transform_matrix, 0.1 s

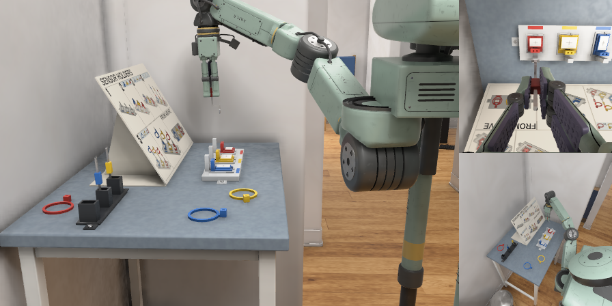R 583 -493 197, -2 0 -100, -1 100 0, 11. Base. Camera 421 823 369, 8 -96 -26, -100 -8 -2
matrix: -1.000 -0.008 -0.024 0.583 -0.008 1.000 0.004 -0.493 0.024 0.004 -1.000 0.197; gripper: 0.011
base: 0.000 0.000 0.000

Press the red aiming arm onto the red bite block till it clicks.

matrix: -1.000 -0.008 -0.024 0.582 -0.008 1.000 0.004 -0.494 0.024 0.004 -1.000 0.182; gripper: 0.000
